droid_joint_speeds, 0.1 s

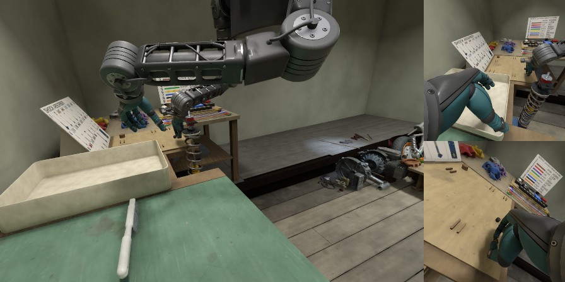R joints -9 9 -28 96 -29 -102 117, 336 -221 857, 0 0 -100, 0 -100 0, 2, tips 18 33 107, 18 57 108, 6 45 63, -10 42 56. L joints 28 32 -35 84 84 -75 -29, 480 128 1032, -43 -25 -87, -51 86 0, 91, tips 15 6 124, 21 -99 125, 4 -100 125, -13 -99 121. Torso joints 571. Base. Camera 517 737 1182, -33 -88 -35, -93 37 -7

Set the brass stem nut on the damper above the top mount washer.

[0.01, 0.04, -0.05, 0.05, 0.03, 0.01, -0.15, 1.00, 0.000, 0.000, 0.000, 0.000, 0.000, 0.000, 0.000, 0.000, 0.000, 0.000, 0.000, 0.000, 0.00, 0.00, 0.00, 0.00, 0.00, 0.00, 0.00, 0.06, 0.000, 0.000, 0.000, 0.000, 0.000, 0.000, 0.000, 0.000, 0.000, 0.000, 0.000, 0.000, 0.000, 0.000, 0.000, 0.00]
